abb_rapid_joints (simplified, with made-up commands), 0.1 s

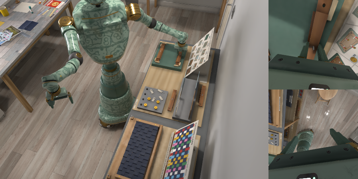R joints 78 -7 48 55 66 148 84, 576 -360 403, 0 1 -100, 0 -100 -1, 110. L joints -32 30 49 79 75 -95 127, 76 641 67, 1 -1 -100, 55 84 0, 29. Torso joints 490. Base. Camera 1456 -66 1510, -61 11 -79, 25 97 -6
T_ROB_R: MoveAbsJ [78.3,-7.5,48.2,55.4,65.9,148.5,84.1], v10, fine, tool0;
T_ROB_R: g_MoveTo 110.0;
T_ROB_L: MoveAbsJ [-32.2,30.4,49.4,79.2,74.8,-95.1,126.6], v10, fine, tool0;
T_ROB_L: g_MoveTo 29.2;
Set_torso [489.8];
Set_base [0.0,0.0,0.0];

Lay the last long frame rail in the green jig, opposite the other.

T_ROB_L: MoveAbsJ [-31.7,30.6,48.6,78.8,73.7,-94.8,127.0], v40, fine, tool0;
T_ROB_L: g_MoveTo 20.3;
Set_base [0.0,0.1,0.0];
